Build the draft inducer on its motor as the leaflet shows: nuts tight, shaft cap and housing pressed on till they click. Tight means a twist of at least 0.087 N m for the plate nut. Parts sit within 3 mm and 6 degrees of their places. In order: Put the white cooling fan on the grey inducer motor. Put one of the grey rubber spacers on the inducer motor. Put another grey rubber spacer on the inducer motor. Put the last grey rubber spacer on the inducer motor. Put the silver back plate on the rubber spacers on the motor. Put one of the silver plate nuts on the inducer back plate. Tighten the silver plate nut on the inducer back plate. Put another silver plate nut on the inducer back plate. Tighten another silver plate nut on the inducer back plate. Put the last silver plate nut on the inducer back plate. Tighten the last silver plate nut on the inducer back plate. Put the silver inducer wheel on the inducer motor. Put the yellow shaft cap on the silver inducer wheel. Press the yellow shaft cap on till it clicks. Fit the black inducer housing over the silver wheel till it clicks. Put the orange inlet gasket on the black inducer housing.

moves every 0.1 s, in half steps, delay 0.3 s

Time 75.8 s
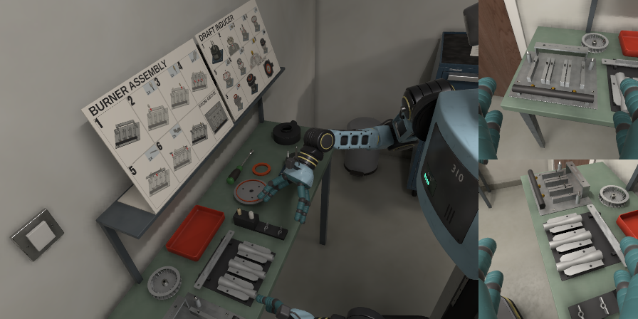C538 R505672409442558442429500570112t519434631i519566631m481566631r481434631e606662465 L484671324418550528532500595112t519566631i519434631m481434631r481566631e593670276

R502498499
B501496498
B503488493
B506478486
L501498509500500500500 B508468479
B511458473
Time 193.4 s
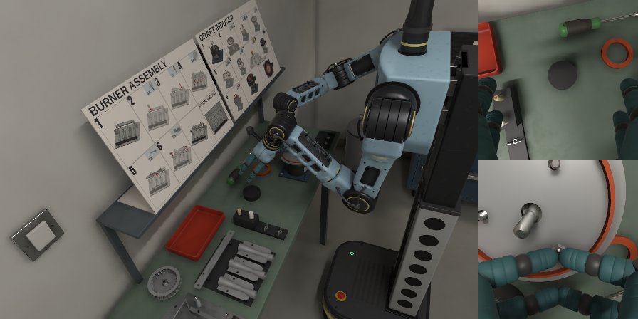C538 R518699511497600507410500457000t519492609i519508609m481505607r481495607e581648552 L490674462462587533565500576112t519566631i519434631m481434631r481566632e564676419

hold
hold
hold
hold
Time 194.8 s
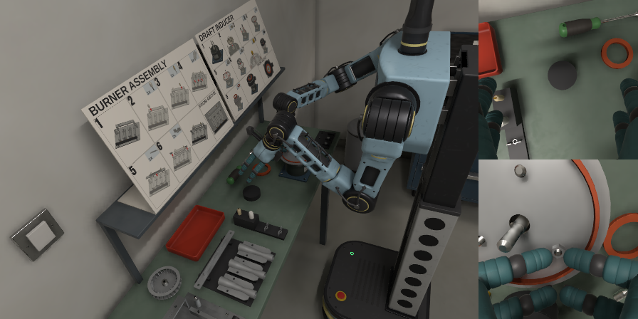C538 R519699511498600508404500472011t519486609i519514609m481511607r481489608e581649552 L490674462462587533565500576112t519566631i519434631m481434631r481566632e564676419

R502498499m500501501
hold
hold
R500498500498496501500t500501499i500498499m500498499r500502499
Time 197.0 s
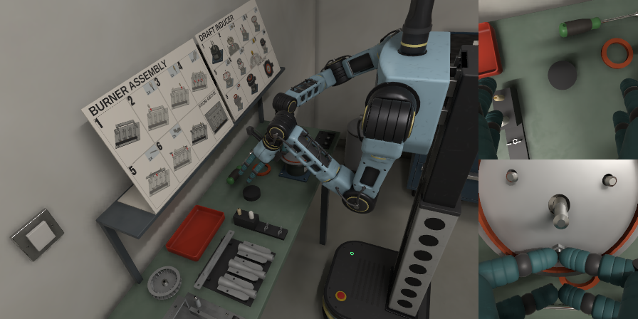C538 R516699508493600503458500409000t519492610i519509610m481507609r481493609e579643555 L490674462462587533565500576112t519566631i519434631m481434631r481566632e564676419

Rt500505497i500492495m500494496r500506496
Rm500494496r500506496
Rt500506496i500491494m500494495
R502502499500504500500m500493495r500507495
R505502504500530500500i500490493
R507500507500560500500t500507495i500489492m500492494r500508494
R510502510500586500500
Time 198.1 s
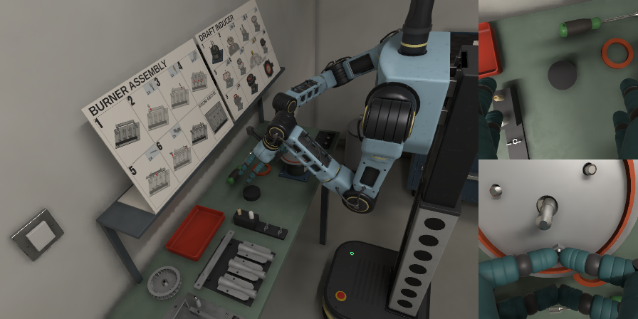C538 R517699510495600505428500430000t519492609i519509609m481505608r481494608e580645554 L490674462462587533565500576112t519566631i519434631m481434631r481566632e564676419

R518502505500604500500t500509493i500486489m500489491r500511491
R518502502500604500500
R519500499500600500500t500510492i500485488m500488490r500512490
R514500500500574500500
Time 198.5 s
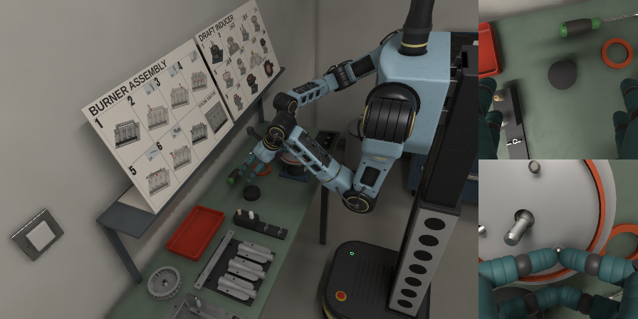C538 R519699511498600507402500479000t519492609i519508609m481505608r481495608e582649552 L490674462462587533565500576112t519566631i519434631m481434631r481566632e564676419

Rt500511492i500484487m500488489r500513489
hold
Rt500511491i500483486m500487488r500513488
hold
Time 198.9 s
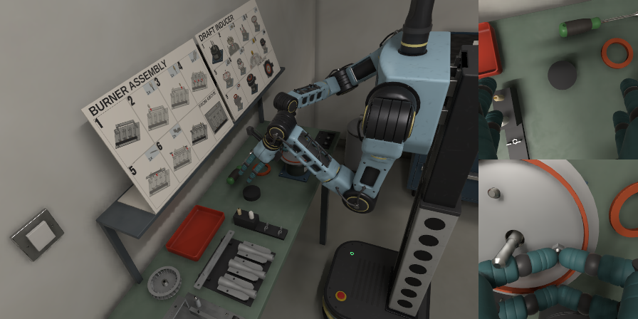C538 R521699511501600507402500522000t519492609i519508609m481505608r481495608e583652550 L490674462462587533565500576112t519566631i519434631m481434631r481566632e564676419

hold
Rt500506495i500491493m500493494r500507494
R500500497504500499500t500501500i500501500m500500501r500500501
R498500497504484499500t500498500i500502500m500502500r500498500
R495500496504466499500t500495500i500505500m500504500r500496500
R490498497502450499500t500493500i500507500m500507499r500494499
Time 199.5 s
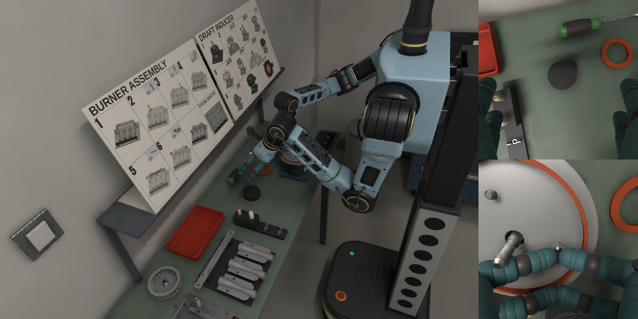C538 R521699511501600506403500523000t519492609i519509609m481505608r481494608e584652550 L490674462462587533565500576112t519566631i519434631m481434631r481566632e564676419

R490498497502444499500t500493500i500505500m500506500r500494500
R494498499500458500500t500496500i500502500
Rt500499500m500503501
R501500502500490500500t500501500
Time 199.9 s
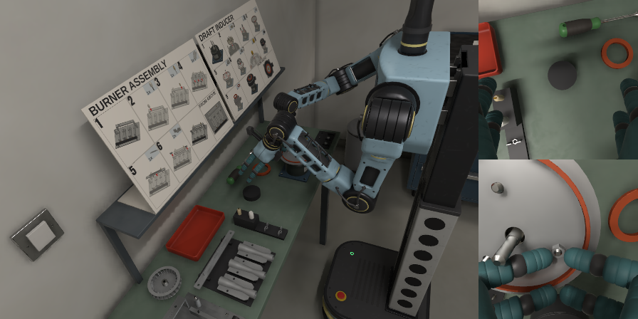C538 R520699511500600508400500502012t519486609i519514609m481511608r481489608e582651551 L490674461462587533565500576112t519566631i519434631m481434631r481566632e564676419

hold
Rt500501500
R502498499
Rt500501500i500499500
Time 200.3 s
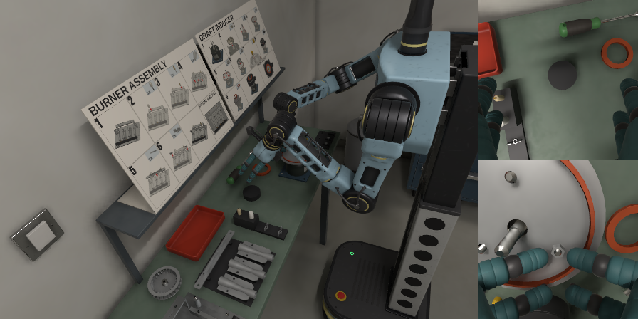C538 R520699511499600508400500491013t519485609i519514609m481514609r481487609e582650551 L490674462462587533565500576112t519566631i519434631m481434631r481566632e564676419

R500498497500496500500t500503499i500495498m500496498r500504498
R500500497500488500500t500503500i500497500m500498500r500502500
R495500496500458500500t500503498i500495497m500494497r500505497
R489500495500424500500t500500501i500500501m500500501r500499501
R485498493500396500500t500500501m500500501r500499501
R485498489500380500500
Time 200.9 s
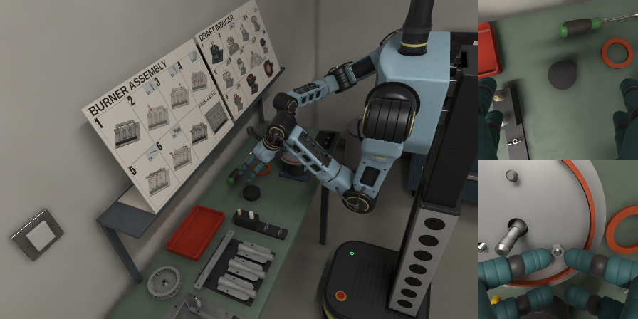C538 R519699511499600508401500487007t519488609i519511608m481512608r481489608e582650551 L490674462462587533565500576112t519566631i519434631m481434631r481566632e564676419

R485498486500372500500e486466515
R489498484500370500500
R492498481500368500500
R493498480500370500500
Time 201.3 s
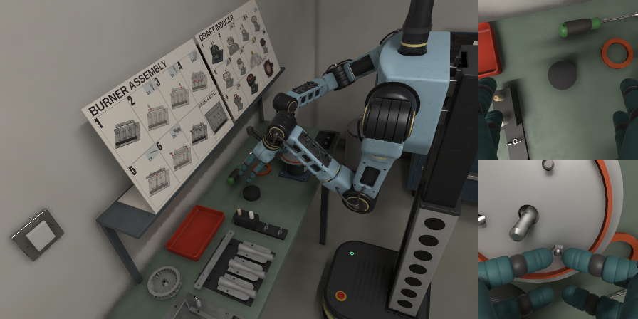C538 R517699510495600506421500438006t519488609i519511609m481511609r481488609e580646553 L490674462462587533565500576112t519566631i519434631m481434631r481566632e564676419

R498500480500368500500
R501500480500376500500
R501500484500408500500
hold
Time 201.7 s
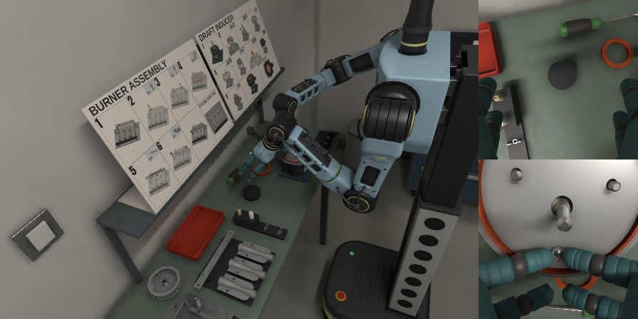C538 R515699507492600502481501402007t519489609i519511609m481511609r481488609e578641555 L490674462462587533565500576112t519566631i519434631m481434631r481566632e564675419

R502498496
hold
R502498499500498500500
hold
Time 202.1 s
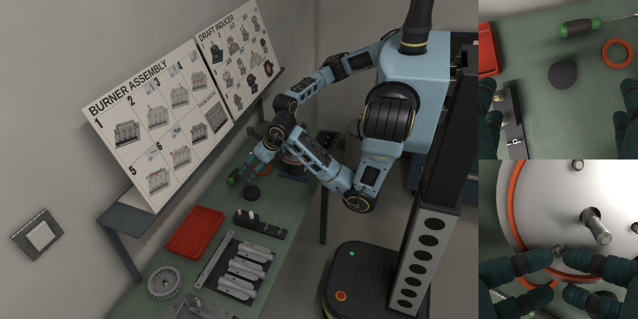C538 R515700504492600498528501404007t519489609i519511609m481511609r481488609e577639555 L490674462462587533565500576112t519566631i519434631m481434631r481566632e564676419

hold
Rt500505500i500495500m500495500r500505500
hold
R503500500t500505500i500495500m500495500
Rt500499500i500500499m500496500r500505500
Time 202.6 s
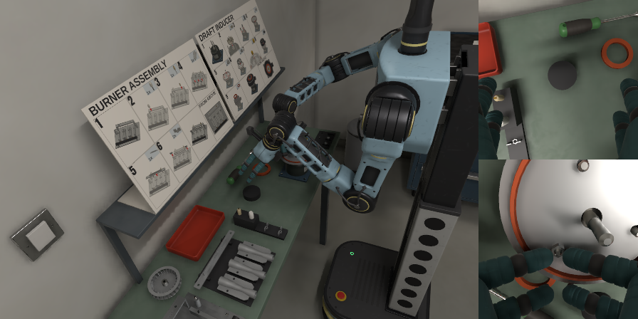C538 R515699504492600498530500405005t519489609i519511609m481511609r481489609e577639555 L490674462462587533565500576112t519566631i519434631m481434631r481566632e564675419

Rt500504496i500494495m500495496r500505496
Rt500508493i500488490m500490491r500510491
Rt500511491i500484486m500486486r500514486
Rr500513488
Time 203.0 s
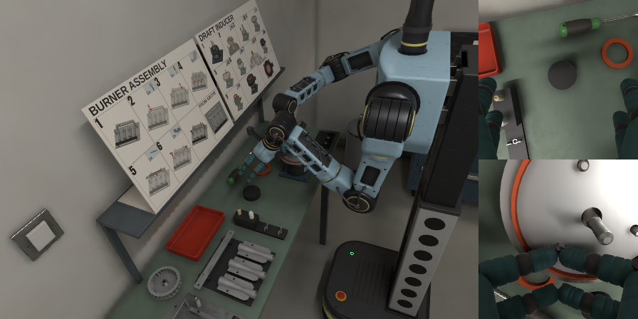C538 R515699504493600498530500405000t519492609i519508609m481506609r481494609e577639555 L490674462462587533565500576112t519566631i519434631m481434631r481566632e564675419

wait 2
R503500500498504501500
R502500503498530501500
R501500509500562500500
R502500513500586500500
R503500515500598500500
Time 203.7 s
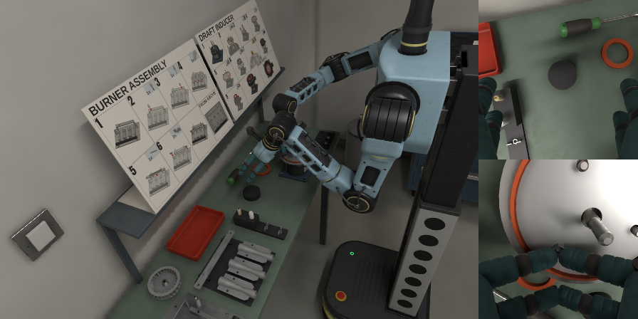C538 R515699505492600498527500404000t519492609i519508609m481505607r481495607e577640556 L490674462462587533565500576112t519566631i519434631m481434631r481566632e564675419

R506500515500602500500
R509500516501604502500e507516495
R510500515501604502500e507516495
R512500514501604502500e508516494
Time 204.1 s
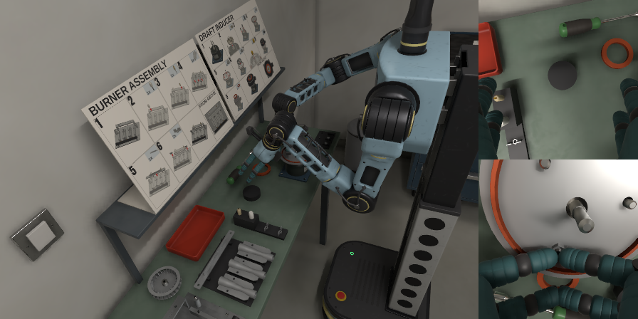C538 R515699507493600502479500402000t519492609i519508609m481505607r481495607e578642555 L490674462462587533565500576112t519566631i519434631m481434631r481566632e564676419

R515500511500604500500
R514500510500600500500
R512500506500574500500
hold
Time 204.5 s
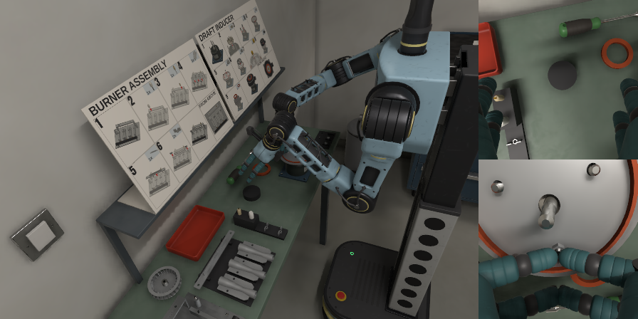C538 R516699510494600505430500428000t519492609i519508609m481505607r481495607e580645554 L490674462462587533565500576112t519566631i519434631m481434631r481566632e564676419

hold
hold
hold
hold
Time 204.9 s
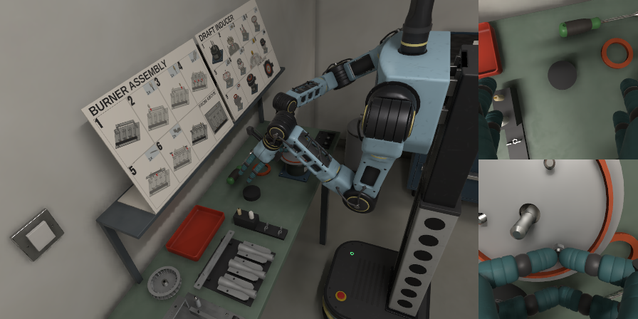C538 R518699511496600507412500453000t519492609i519508609m481505607r481495607e581647553 L490674462462587533565500576112t519566631i519434631m481434631r481566632e564676419

Rt500506496i500491493m500493495r500506495
R502500499500496500500t500500501i500501500m500499500r500499500
R500500497500480500500t500498500i500502500m500502500r500498500
R497500495500462500500t500495500i500505500m500504500r500496500
R495498493501448502500t500493500i500506500m500507500r500495500
R493498493501444502500t500496500r500495501
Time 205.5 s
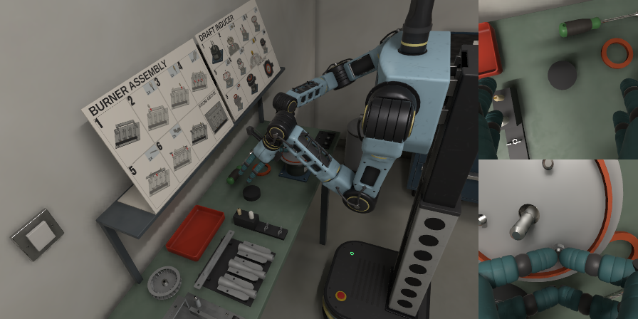C538 R518699510496600507413500451001t519492609i519509609m481506608r481493607e581647553 L490674462462587533565500576112t519566631i519434631m481434631r481566632e564676419

R497498495500456500500i500502500m500505501r500496501
Rr500497501
R500498497500490500500r500498501
hold
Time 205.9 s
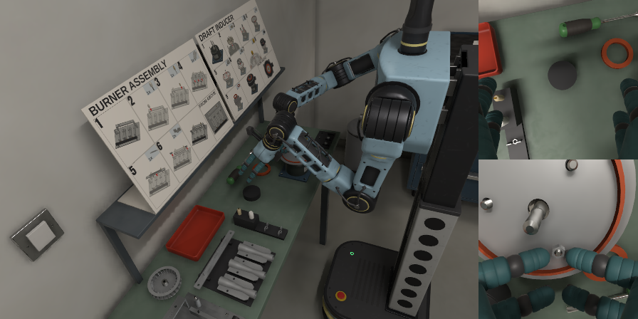C538 R517699510494600506429500429012t519486609i519514609m481512608r481488608e580645554 L490674462462587533565500576112t519566631i519434631m481434631r481566632e564676419

hold
hold
R502500499500496500500t500501499i500498499m500499499r500501499
R500500497500486500500t500504497i500494496m500494497r500506497
R497500492500450500500t500502499i500497499m500498499r500502499
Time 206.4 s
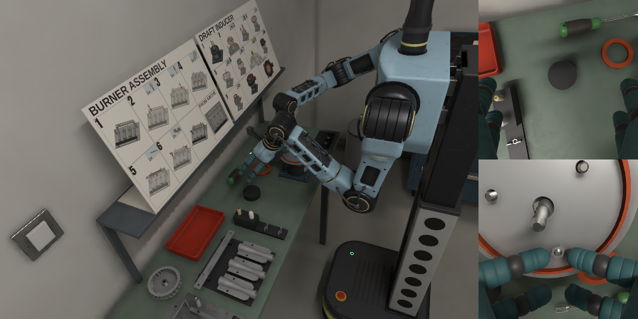C538 R516699509494600506432500426012t519486609i519514609m481513609r481486609e580645554 L490674462462587533565500576112t519566631i519434631m481434631r481566632e564676419

R494500487500412500500t500504497i500493496m500494496r500506496
R495500482500378500500t500499502i500502502m500502502r500499502
R495498479500368500500t500501500i500498500m500497500r500503500
R499498484500398500500t500499502i500503503m500503503r500497503
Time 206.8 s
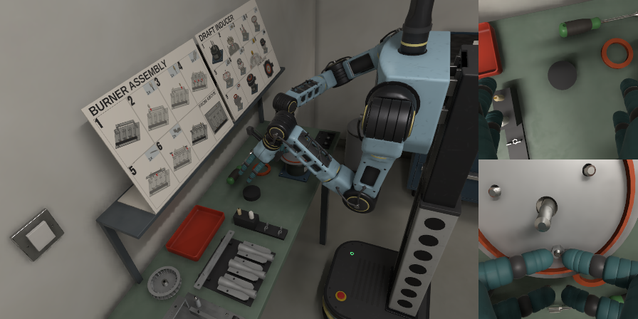C538 R516699508493600504449500414005t519489607i519510607m481510607r481490607e579644554 L490674462462587533565500576112t519566631i519434631m481434631r481566632e564676419

R500498490500438500500r500498502
hold
hold
hold
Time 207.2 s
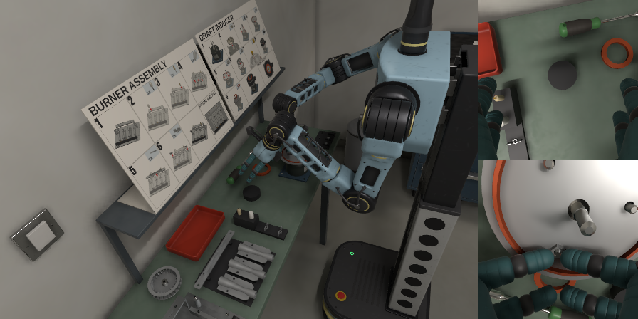C538 R515699506492600500505500400005t519489608i519511608m481510608r481490608e578641555 L490674462462587533565500576112t519566631i519434631m481434631r481566632e564676419

hold
Rt500505500i500495500m500495500r500505500
R502500499
Ri500495500r500505500
Rt500502500i500500499m500495500r500504500
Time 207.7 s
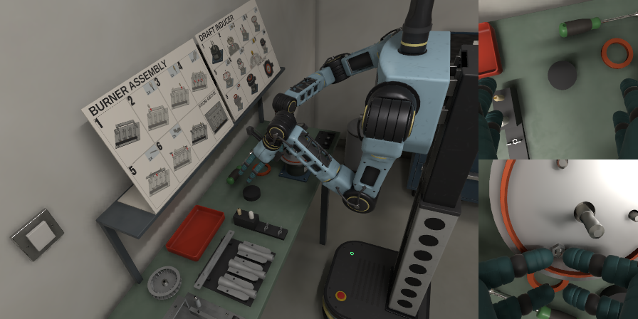C538 R515699506492600500509500400005t519489609i519511609m481511609r481489609e578641555 L490674462462587533565500576112t519566631i519434631m481434631r481566632e564676419

Rt500504497i500494495m500495496r500505496
R502502499t500508493i500488490m500490491r500510490
Rt500510490i500483485m500486486r500514485
Rt500510491m500487488r500513487
Rt500511491r500513489
Ri500483486
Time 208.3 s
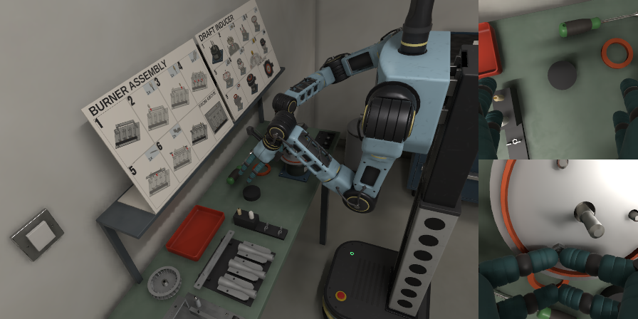C538 R515699506492600500509500400000t519492609i519508609m481505607r481495607e578641555 L490674462462587533565500576112t519566631i519434631m481434631r481566632e564676419

R502500499500504500500
R502500503500530500500
R504500509500562500500e503506500
R505500514500588500500
R506502515500600500500
R508502514501604502500
R509502513501604502500
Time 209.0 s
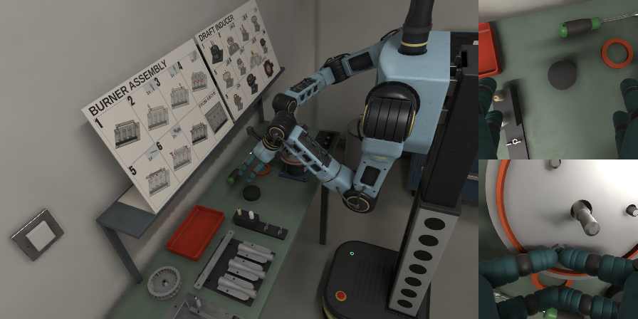C538 R515699506493600501491500400000t519492609i519509609m481505607r481495607e578641555 L490674462462587533565500576112t519566631i519434631m481434631r481566632e564676419

R514502512501604502500
R515502511501606502500
R516502509500606500500
R516502509500600500500
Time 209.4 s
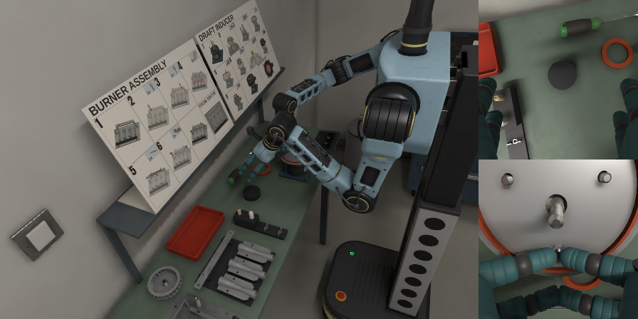C538 R516699509494600505441500419001t519491610i519509610m481505607r481495607e579644554 L490674462462587533565500576112t519566631i519434631m481434631r481566632e564676419

R513502505500574500500
hold
hold
R503502500
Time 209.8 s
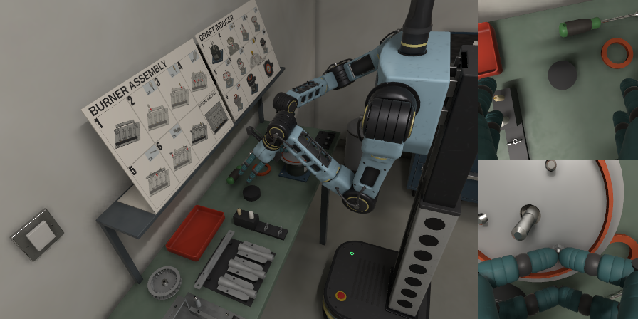C538 R518699511497600507408500462001t519492609i519508610m481505607r481495607e581648552 L490674462462587533565500576112t519566631i519434631m481434631r481566632e564676419

hold
hold
Rt500506495i500490493m500493495r500507495
R500500500503496500500t500501500i500501500m500500501r500500499
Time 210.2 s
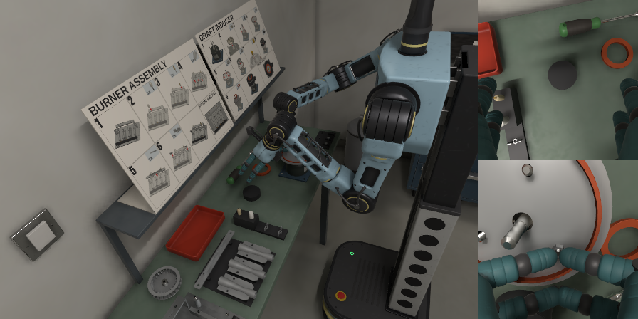C538 R519699511498600507404500474001t519492610i519509610m481505607r481495607e581649552 L490674462462587533565500576112t519566631i519434631m481434631r481566632e564676419

R499500498503480500500t500498500i500502500m500502500r500498500
R496500498500462500500t500495500i500505500m500504500r500496500
R492500496500448500500t500493500i500506500m500506500r500494500
R492498496500444500500t500495500i500506500m500506501
R495498496500458500500t500498500i500502500r500495501
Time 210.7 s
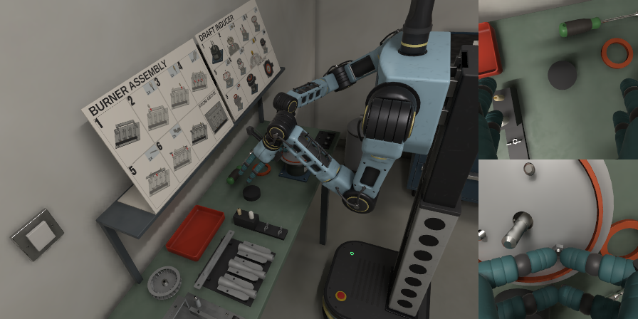C538 R518699511497600508406500466004t519490610i519510609m481507608r481492608e581648552 L490674462462587533565500576112t519566631i519434631m481434631r481566632e564676419

R499498496500474500500m500503501
hold
hold
hold
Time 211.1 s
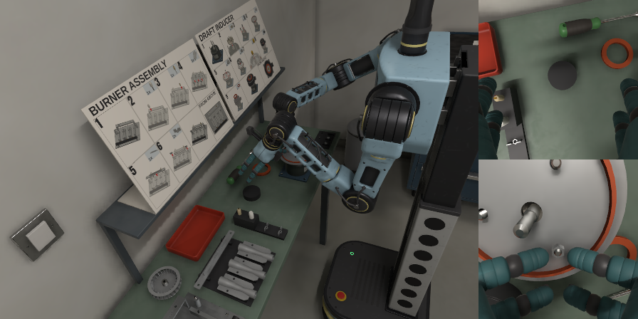C538 R517699510496600507417500444013t519485610i519515610m481513608r481487608e580647553 L490674462462587533565500576112t519566631i519434631m481434631r481566632e564676419

hold
R504478502500502500500t500497499i500504499m500505500r500496500e497488507
R509460506500510500500e499484513
R532458524500538500500m500504500
R559470542500570500500
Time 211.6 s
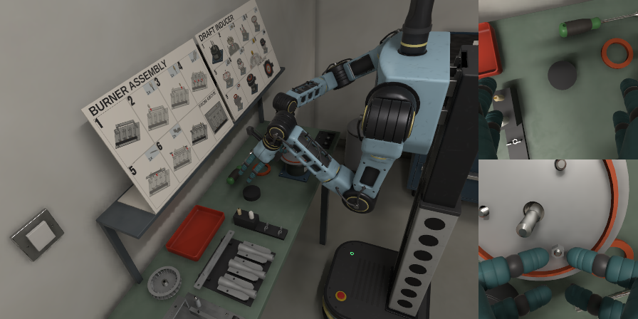C538 R517699510496600506418500442013t519485610i519514610m481514609r481486608e580646553 L490674462462587533565500576112t519566631i519434631m481434631r481566632e564676419

R584488561500602500500
R600500569500620500500
R608510571502630499500
R610514570500632497500
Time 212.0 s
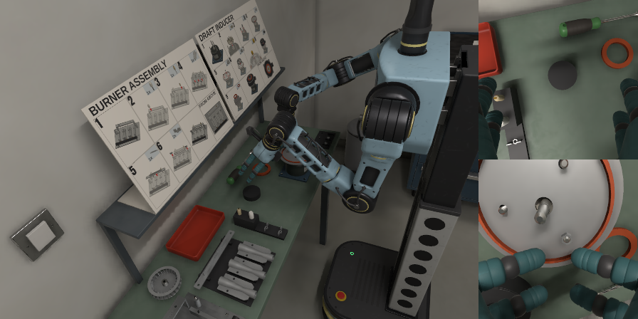C538 R522694514497600507408500461019t519482609i519518609m481518609r481483609e586646558 L490674461462587533566500576112t519566631i519434631m481434631r481566632e564676419

R609518565500634497500
R608522561500634497500e612506531
R606528558502634499500
R602532555502632499500
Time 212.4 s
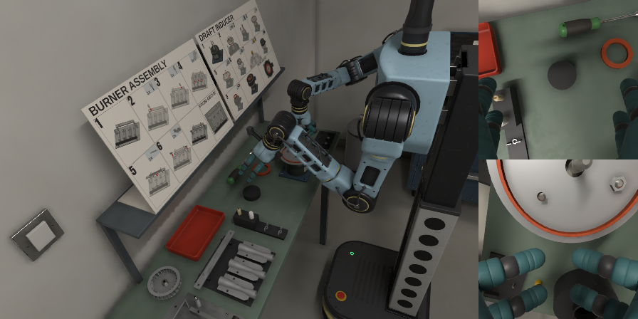C538 R538695525501600507404499528020t519482609i519518609m481518609r481482609e602650564 L490674462462587533566500576112t519566631i519434631m481434631r481566632e564676419

R596534550502628499500
R588534546500622497500
R579534540500612497500
R570534537500602497500
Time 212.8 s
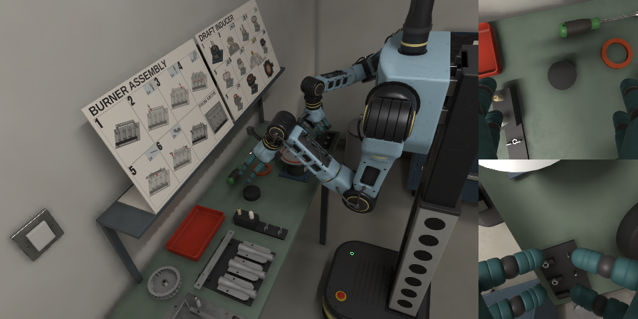C538 R554699534506600504447500585020t519482609i519518609m481518609r481482609e621650568 L490674462462587533566500576112t519566631i519434631m481434631r481566632e564676419

R559532532502590499500
R551530528502578499500
R542528522500566500500
R533526519500554500500
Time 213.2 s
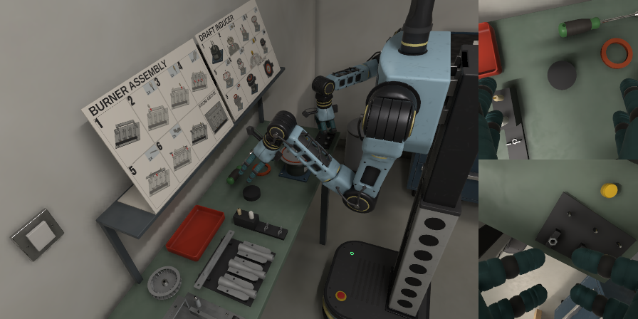C538 R567705540508600499505500600020t519482609i519518609m481518609r481482609e634645570 L490674462462587533566500576112t519566631i519434631m481434631r481566632e564676419

R522524511500536500500
R512520506
R506516501503508500500
R502512499
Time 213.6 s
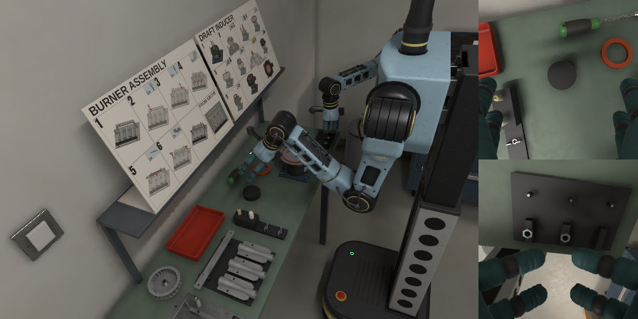C538 R573709544507600496540501592020t519482609i519518609m481518609r481482609e641642570 L490674462462587533566500576112t519566631i519434631m481434631r481566632e564676419

hold
R502502496500500500500
hold
hold
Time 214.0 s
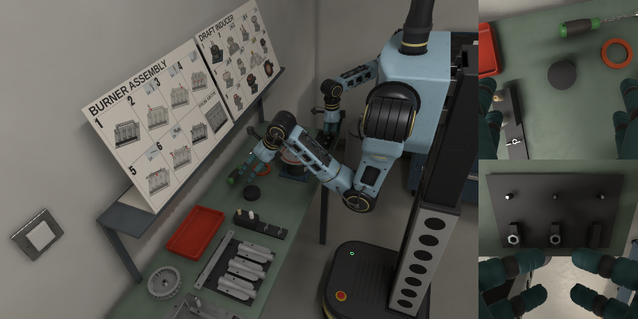C538 R574712545507600497546500589020t519482609i519518609m481518609r481482609e641642570 L490674462462587533565500576112t519566631i519434631m481434631r481566632e564676419

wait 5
R499514496500498500500
R498528494
R498536494
R499532496500498500500
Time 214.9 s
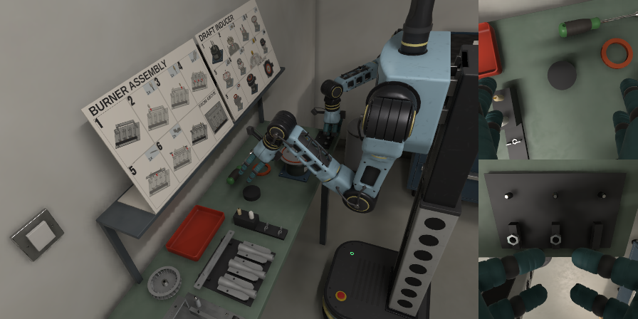C538 R574712545507600497545500589020t519482609i519518609m481518609r481482609e642642570 L490674462462587533565500576112t519566631i519434631m481434631r481566632e564676419

R500520497
R500510497
hold
hold
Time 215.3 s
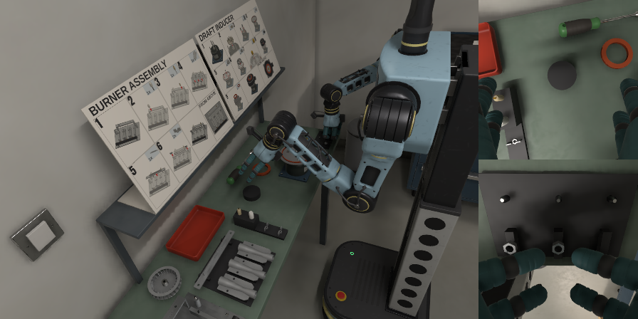C538 R574717544507600496544500590020t519482609i519518609m481518609r481482609e641645568 L490674462462587533565500576112t519566631i519434631m481434631r481566632e564676419

hold
Rt500505500i500495500m500495500r500504500
hold
Rr500504500
Rt500505500i500495500m500495500r500504500
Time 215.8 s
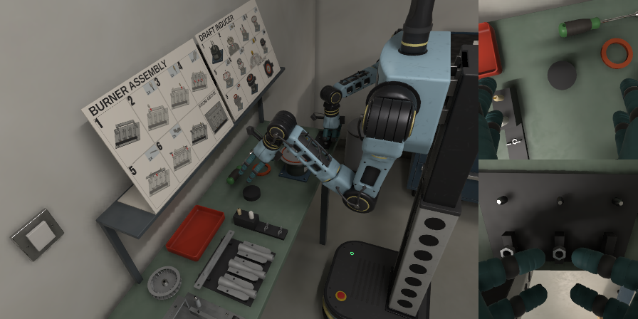C538 R574718544507600496544500590018t519483609i519518609m481518609r481483609e641645568 L490674462462587533565500576112t519566631i519434631m481434631r481566632e564676419

Rt500504500i500495500m500495500r500504500
Rt500505500m500495500r500504500
Rt500505500i500495500m500495500r500504500
Rt500500501i500500501m500495500r500504500
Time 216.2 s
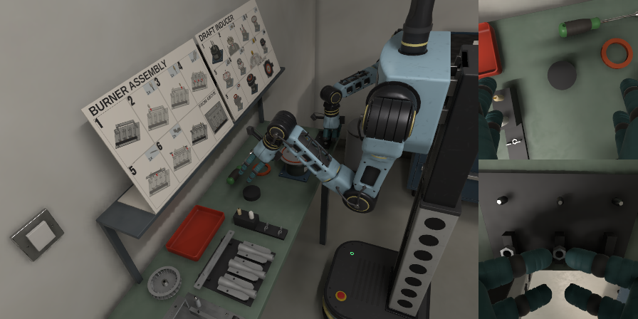C538 R574718544507600496544500590006t519490609i519512609m481512609r481488609e641645568 L490674462462587533565500576112t519566631i519434631m481434631r481566632e564676419

Ri500501500m500495500r500504500
Rt500498500r500504500
Rt500501499i500499499m500499499r500500499
Rt500503498i500495498m500497497r500502498
